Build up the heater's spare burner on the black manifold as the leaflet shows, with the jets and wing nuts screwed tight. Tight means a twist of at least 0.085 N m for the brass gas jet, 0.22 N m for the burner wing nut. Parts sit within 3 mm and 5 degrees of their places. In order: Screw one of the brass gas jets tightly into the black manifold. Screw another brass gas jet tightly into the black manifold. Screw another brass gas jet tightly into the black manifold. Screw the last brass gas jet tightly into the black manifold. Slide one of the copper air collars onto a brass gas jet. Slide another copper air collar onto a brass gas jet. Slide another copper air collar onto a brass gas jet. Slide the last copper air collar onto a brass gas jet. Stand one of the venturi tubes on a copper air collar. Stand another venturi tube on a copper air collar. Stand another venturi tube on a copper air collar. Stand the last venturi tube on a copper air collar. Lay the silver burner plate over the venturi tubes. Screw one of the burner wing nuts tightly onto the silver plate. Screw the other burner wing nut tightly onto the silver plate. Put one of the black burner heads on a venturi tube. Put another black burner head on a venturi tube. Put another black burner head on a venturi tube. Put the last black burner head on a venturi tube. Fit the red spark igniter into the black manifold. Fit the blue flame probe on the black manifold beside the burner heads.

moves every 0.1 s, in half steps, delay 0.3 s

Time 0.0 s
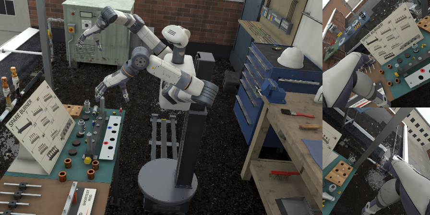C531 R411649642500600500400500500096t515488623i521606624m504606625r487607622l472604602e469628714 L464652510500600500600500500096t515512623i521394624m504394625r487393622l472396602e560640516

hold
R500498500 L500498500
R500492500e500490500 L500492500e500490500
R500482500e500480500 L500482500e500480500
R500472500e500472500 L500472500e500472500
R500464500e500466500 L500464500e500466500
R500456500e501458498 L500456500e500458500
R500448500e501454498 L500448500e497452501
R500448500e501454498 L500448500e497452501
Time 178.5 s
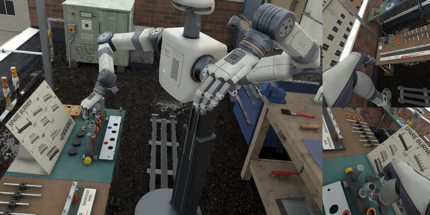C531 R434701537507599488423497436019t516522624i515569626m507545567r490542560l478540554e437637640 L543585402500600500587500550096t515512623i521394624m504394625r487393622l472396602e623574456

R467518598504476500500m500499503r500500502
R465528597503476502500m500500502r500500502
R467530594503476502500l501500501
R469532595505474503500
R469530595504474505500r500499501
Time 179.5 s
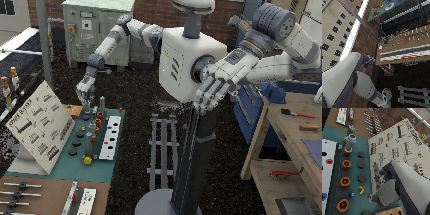C531 R419703583505600497453500412023t515520624i515574626m506544574r490541565l478540559e460618671 L543585402500600500587500550096t515512623i521394624m504394625r487393622l472396602e623574455

R475538592500478504500l501500500
R478536587500478504500
R481530572501482503500
R486522552501486503500
R491512527
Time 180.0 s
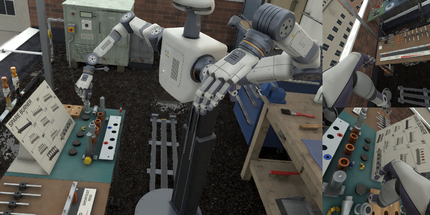C531 R412713608502600500472500404023t515520624i515574626m506544574r490540566l479539560e465616674 L543585402500600500587500550096t515512623i521394624m504394625r487393622l472396602e623574456

R498504508
hold
hold
R503510499t500501500i500497499
R505520499t500505499i500493498m500500499r500500499l500500499
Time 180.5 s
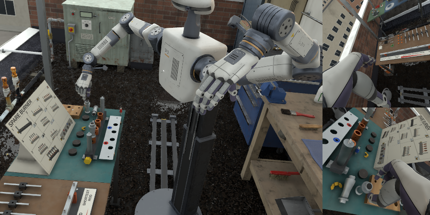C531 R409718620500600500482500402023t515520624i515574626m506544574r490540566l479539560e464617673 L543585402500600500587500550096t515512623i521394624m504394625r487393622l472396602e623574456

R504526498t499500500i500499500m501500500r501500500l501500500
R501528498t500503500i500497500m500500499r500500499l500500499
R501522498t500504500i500496500m500500497r500500497l500500498
R500516500t500500501i500501500m500500501r500500501l500500501
Rt500498500m500500502
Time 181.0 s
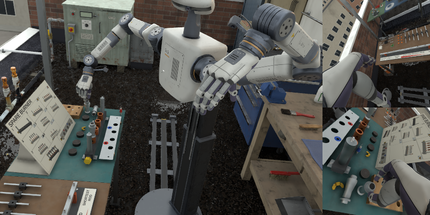C531 R410721620500600500482500402019t515523624i515570625m506543574r490540565l479539559e463618672 L543585402500600500587500550096t515512623i521394624m504394625r487393622l472396602e623574456

Rr500500502
hold
hold
Rt500506500i500495500
Rt500502500i500497500
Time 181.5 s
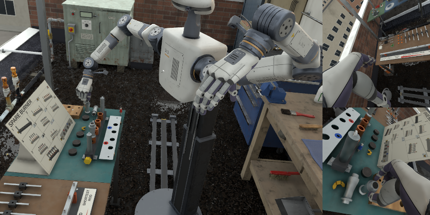C531 R409725619500600500482500402020t515523624i515571625m506543574r490540566l479539560e461620671 L543585402500600500587500550096t515512623i521394624m504394625r487393622l472396602e623574456

Rt500506499i500494499m500500499r500500499l500500499
Rt500504500i500496500m499500500r500501500
hold
Rt500499501i500502501
Rt500503499i500496499m500500499
Rt501508497i501491497m501500497r500500497l500501498
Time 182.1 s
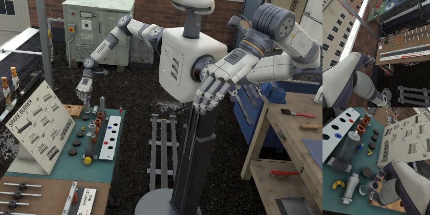C531 R409725619500600500482500402012t515528624i516566625m506543574r490540566l479539559e461620671 L543585402500600500587500550096t515512623i521394624m504394625r487393622l472396602e623574456

R500498500t501515496i502484496l501500497
R501476498i502486496m500500497r500500497l501501497
R502450492m500500497r500500497l501501498
R512432468m500500497r500500497l500500498
R520426440m500500497r500500497l500500498
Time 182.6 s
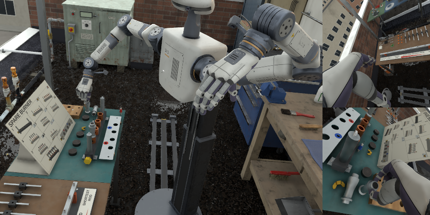C531 R409725619500600500482500402009t516529624i516564625m506543572r490541564l479540557e461619671 L543585402500600500587500550096t515512623i521394624m504394625r487393622l472396602e623574456

R527434416m500500497r500500497l500500498
R530446407
R534460400m500500497r500501497l500501498
R537472399
R537480399
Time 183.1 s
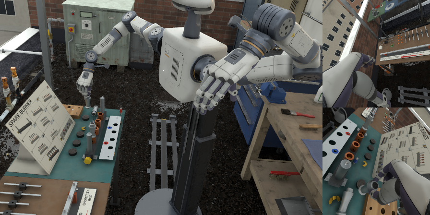C531 R413709609500600500482500402009t515530624i516564625m506543567r490541560l479540554e466615675 L543585402500600500587500550096t515512623i521394624m504394625r487393622l472396602e623574456

R539482396m500501498r499501499l500501499
R539482396
R541486397
R542494399e447532451
R543504405e446532446
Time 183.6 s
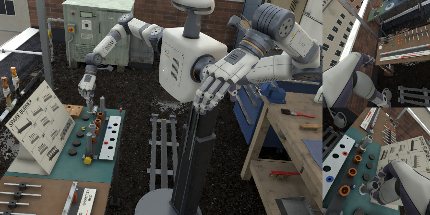C531 R423702582500600500482500402009t515530624i516564625m506544564r490542557l478541552e460618671 L543585402500600500587500550096t515512623i521394624m504394625r487393622l472396602e623574456

R535510423
R527510444
R517506471498500499500
hold
hold
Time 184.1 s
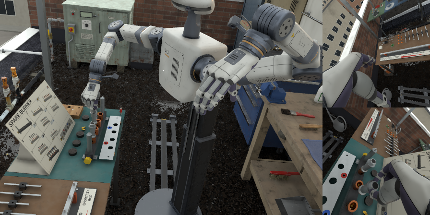C531 R433701557500600500482500402009t515530624i516564625m506544563r490542556l478542551e447627658 L543585401500600500587500550096t515512623i521394624m504394625r487393622l472396602e623574456

hold
hold
hold
R498502499
R497506501502500501500
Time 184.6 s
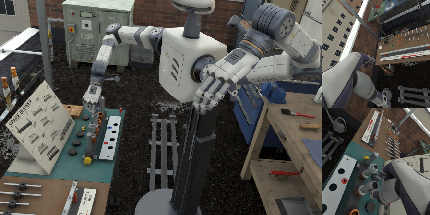C531 R435702553500600499482499402009t515530624i516564625m506544563r490542556l478542551e445629656 L543585402500600500587500550096t515512623i521394624m504394625r487393622l472396602e623574456

R496510502
R499512502
R500512500
R500510500
R500510500
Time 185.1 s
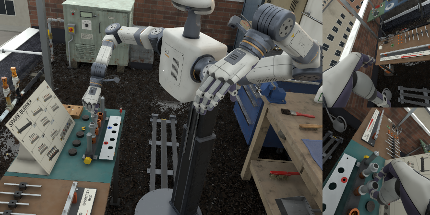C531 R435703554500600500482500402009t515530624i516564625m506544563r490542556l478542551e445629655 L543585402500600500587500550096t515512623i521394624m504394625r487393622l472396602e623574456

R500510500
R500508500
hold
hold
Rt501507498i501493498
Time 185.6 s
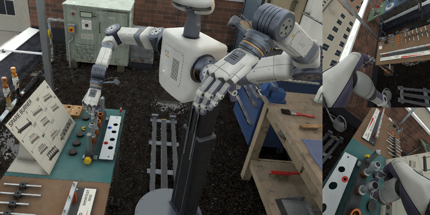C531 R435706553500600500482500402009t515530624i516564625m506544563r490542556l478542551e445630655 L543585402500600500587500550096t515512623i521394624m504394625r487393622l472396602e623574456

R499500502t500501500i500499500
R499498502t500498500i500502500
R500492500t500496500i500504500
R500476500t500494500i500506500m500499502r500499502l500499501
R499460502500496500500t500494500m500499506l500498503
R493462512500484500500m500498507r500499506l501498506
R487472523499470502500m500500506r500499504l500500504
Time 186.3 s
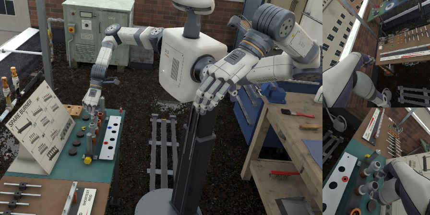C531 R435705554500600500482500402013t515527624i516567625m506544563r490542556l478542551e445630655 L543585402500600500587500550096t515512623i521394624m504394625r487393622l472396602e623574456

R482486527498464503500m500501505l500500503
R481492528498462503500m500501504r500500502l500500502
R483498529499462502500i499500500r500500502
R483500529498462503500r500500502
R482502531498460503500r500500502l501500501
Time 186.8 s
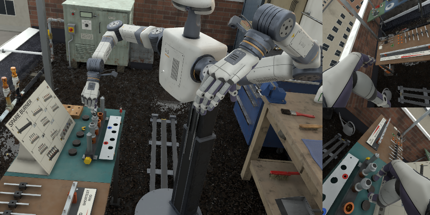C531 R432698557499600499500499400021t515522624i516571625m506543571r490540562l478540557e447625658 L543585402500600500587500550096t515512623i521394624m504394625r487393622l472396602e623574456

R482504531498460503500m500500501r500500502
R482506531497462501500
R484508532497462501500r500500501l500499501
R483510534496462502500
R480512535498462503500
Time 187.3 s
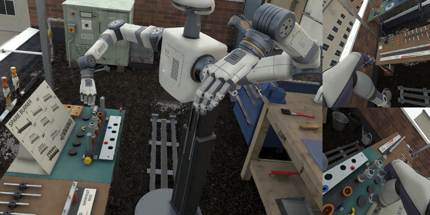C531 R428698566496600497534498406021t515521624i515572625m507543574r490540565l479540559e448625660 L543585402500600500587500550096t515512623i521394624m504394625r487393622l472396602e623574456

R481514537499462502500
R481518537497460501500
R481522542496462500500e489504487
R480528546496462500500
R479536553497462501500
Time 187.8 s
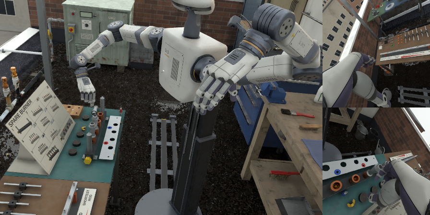C531 R423700574497600493564497423021t515521624i515572625m507543574r490540566l478539560e447626658 L543585402500600500587500550096t515512623i521394624m504394625r487393622l472396602e623574456

R481546558497462501500
R479552561497462501500
R481556565497462501500
R485550563496462500500
R489546563496462500500
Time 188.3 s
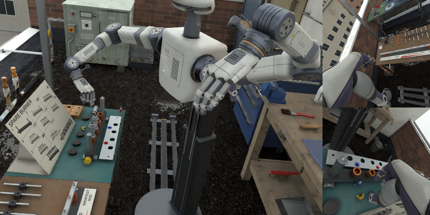C531 R418709587500599488586494450021t515521624i515572625m507543574r490540566l478539560e445629655 L543585402500600500587500550096t515512623i521394624m504394625r487393622l472396602e623574456

R495542557496460500500
R502540552496460500500
R512538544496462500500e496508491
R522538538497466501500e498504496
R525532528497472501500
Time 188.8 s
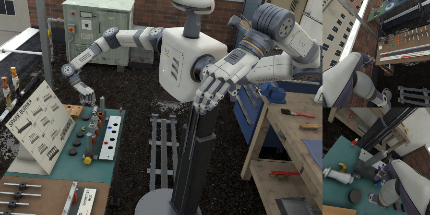C531 R415722603505599485598492482021t515521624i515572625m507543574r490540566l478539560e443635651 L543585402500600500587500550096t515512623i521394624m504394625r487393622l472396602e623574456

R524526518498478499500
R517514507498488499500
hold
R500500500
hold
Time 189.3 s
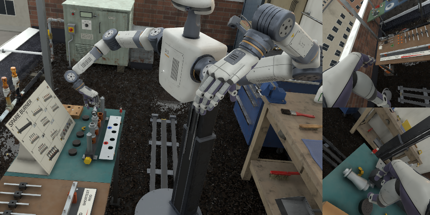C531 R420730612510598483599492511021t515521624i515572625m507543574r490540566l478539560e443637650 L543585402500600500587500550096t515512623i521394624m504394625r487393622l472396602e623574455

R500502500i500499500
R500514500t500501500
R500526500
R500534500
R498534499
R498528499
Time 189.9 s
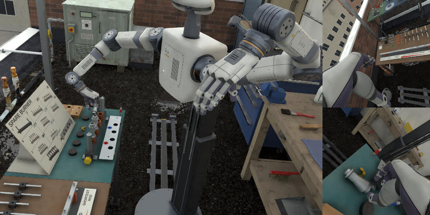C531 R421733612510598483599492513021t515522624i515571625m507543574r490540566l478539560e443637650 L543585402500600500587500550096t515512623i521394624m504394625r487393622l472396602e623574456

R500520500
R501512503
R500504500
hold
hold
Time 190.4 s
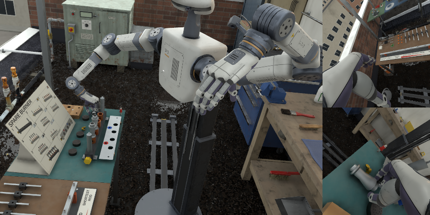C531 R421740612510598483599492513020t515522624i515571625m507543574r490540566l478539560e442642646 L543585402500600500587500550096t515512623i521394624m504394625r487393622l472396602e623574456

Rt500504500i500495500
hold
Rt499504500i500494500
Rt499503500i500494500
Rt500503500i501494500
Rt500501500i500496500
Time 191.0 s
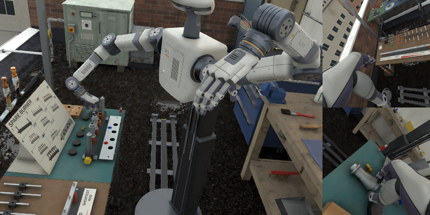C531 R421740612510598483599492513016t516525624i515568626m507543574r490540566l478539560e442642646 L543585402500600500587500550096t515512623i521394624m504394625r487393622l472396602e623574456

Rt501504499i501496498m500500499r500500499l501500499
Rt501506499i501494498m500500497r500500497l501500497
R500500500t501507498i501493498
R501492503t500507499m500500497r500500497l501500497
R500482507m500500497r500500497l500500498
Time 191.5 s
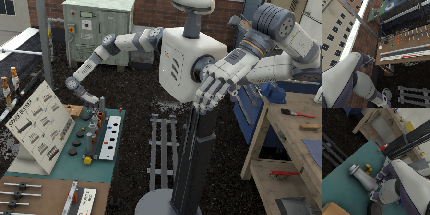C531 R421740612510598483599492513012t515527624i515563626m507543574r490540566l478539560e442642646 L543585402500600500587500550096t515512623i521394624m504394625r487393622l472396602e623574456

R499468513t500506499m500500497l500501498
R500458523
R501454535i501494499m500500497r500501498l500501498
R499452541
R497446529
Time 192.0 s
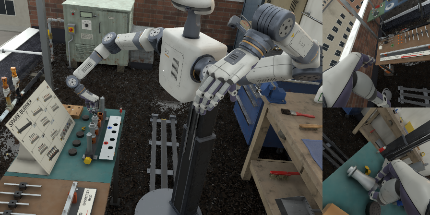C531 R421737614510598483599492513011t515527624i515563625m507544569r490540561l479539555e443640648 L543585402500600500587500550096t515512623i521394624m504394625r487393622l472396602e623574456

R498440508
R497424485494500499500
R492412466486502501500e509460521
R492416445478504501500e507466516
R496430426473506498500
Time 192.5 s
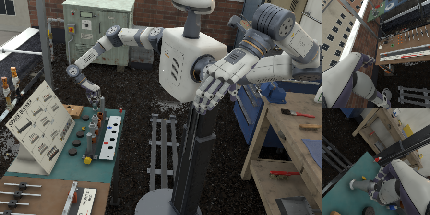C531 R420723621510598483599492513011t515527624i516563626m507544567r490541559l478540553e447632656 L543585402500600500587500550096t515512623i521394624m504394625r487393622l472396602e623574456

R505450411471506497500t501507498r500501500
R516468403470506499500
R533478402468508500500
R546484404467510502500
R554494411467510502500
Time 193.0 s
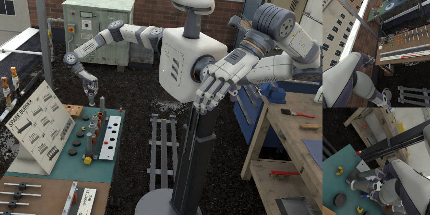C531 R419704604509593464599495510011t515527624i516563626m507544567r490541559l478540553e448626659 L543585402500600500587500550096t515512623i521394624m504394625r487393622l472396602e623574456

R554504418468510503500
R546512432474510501500
R533514450483508502500
R518510473490504501500
hold
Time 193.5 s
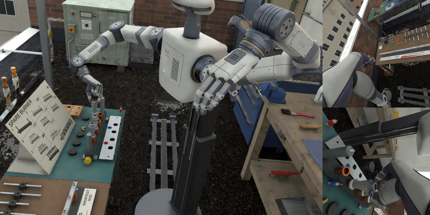C531 R431700579504579439600498504011t515527624i516563626m507544567r490542559l478540553e450627661 L543585402500600500587500550096t515512623i521394624m504394625r487393622l472396602e623574456

hold
hold
hold
R503500499511500497500
R503498499519500495500t501506499
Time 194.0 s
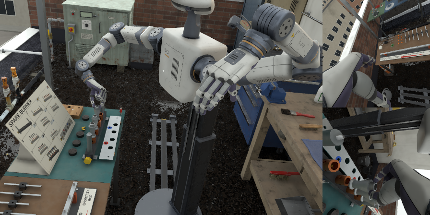C531 R435702572501574433600499500011t515527624i516563626m507544567r490542559l478540553e450629661 L543585402500600500587500550096t515512623i521394624m504394625r487393622l472396602e623574456

R501498498515500497500
hold
hold
hold
hold
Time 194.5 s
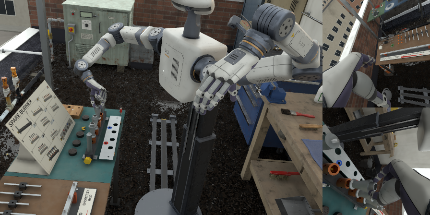C531 R435702572503580440600497500011t516527624i516563626m507544567r490542559l478540553e449629659 L543585402500600500587500550096t515512623i521394624m504394625r487393622l472396602e623574456

hold
R500502500e498496499
R501506498e494496494
R499508497
R498510499
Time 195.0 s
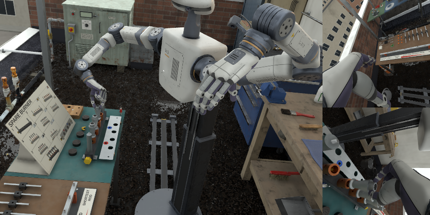C531 R435702572502580440600497500011t516527624i516563626m507544567r490542559l478540553e449629659 L543585402500600500587500550096t515512623i521394624m504394625r487393622l472396602e623574456

R500510500
R502510501
R500508500
R500510500
hold
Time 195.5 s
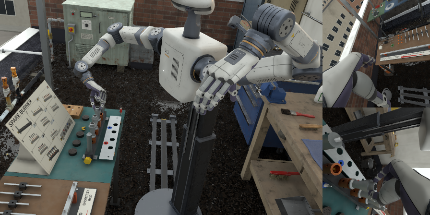C531 R435704572502580440600497500011t516527624i516563626m507544567r490542559l478540553e448629658 L543585402500600500587500550096t515512623i521394624m504394625r487393622l472396602e623574456

R500504500
R500500500
hold
hold
hold
hold
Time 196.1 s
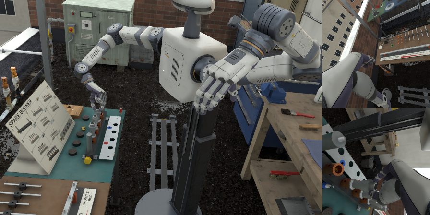C531 R436706572502580440600497500011t515527624i516563626m507544567r490542559l478540553e448630658 L543585402500600500587500550096t515512623i521394624m504394625r487393622l472396602e623574455

hold
Rt501504499i500495498
R500498500t500502500i500498500
R500496500t500499500i500501500
R500490500t500497500i500503500
R500474500t500495500i500505500
R498458503500504500500t500491500i500511500m500500502r500500502l500499502
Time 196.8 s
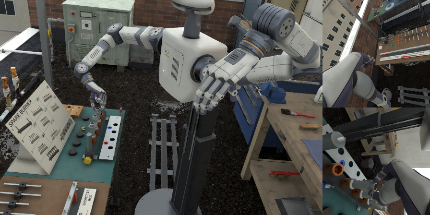C531 R435706572502580440600497500012t515527624i515563626m507544566r490542559l478540553e448630658 L543585402500600500587500550096t515512623i521394624m504394625r487393622l472396602e623574456

R496452519500516500500t500496500i500508500m500501504l501498503
R495454536501528498500i500504499m499500506l501498503
R493460544498536499500m499500505r500500502l501499502
R492466546498538499500l500500502
R492472546500538500500m500500502r500500502
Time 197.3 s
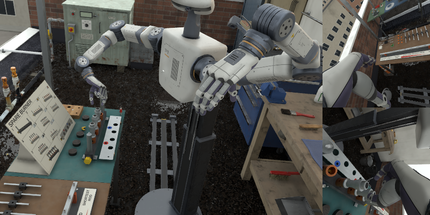C531 R435697574498580440600497492024t515519624i515574626m507544569r490542561l479539556e451626662 L543585401500600500587500550096t515512623i521394624m504394625r487393622l472396602e623574456

R489474542500538500500r500500502
R489476540500538500500l500500501
R490478541501538498500r500500502l500500501
R488478541501538498500r500499501
R487480539500538500500r500499501l500501501
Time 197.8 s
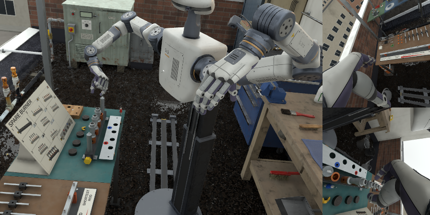C531 R432689586478580444591496459024t515520624i515574625m506544574r490541564l479538558e465615674 L543585402500600500587500550096t515512623i521394624m504394625r487393622l472396602e623574456

R485482538500538500500r500499501
R486482533501538498500
R480484530503538499500
R476486526503538499500
R468492519504538498500
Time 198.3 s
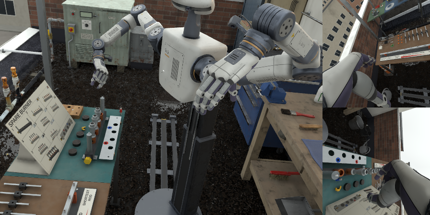C531 R427683597461581456571496430024t515520624i515574625m506544574r490540566l478539559e478605680 L543585402500600500587500550096t515512623i521394624m504394625r487393622l472396602e623574455

R460496509506536497500
R448500502507536495500
R435502497507536495500
R424504496508536493500
R420506495508536493500
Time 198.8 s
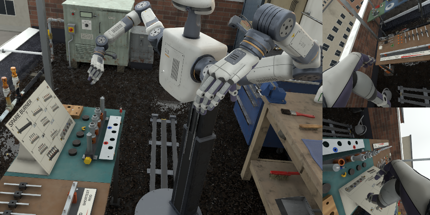C531 R419681603451583475544498410024t515520624i515574625m506544574r490540566l478539560e484600681 L543585402500600500587500550096t515512623i521394624m504394625r487393622l472396602e623574456

R419510500507538492500
R419516504504538493500
R419526509503538495500
R420534511501538494500
R422542515500538496500
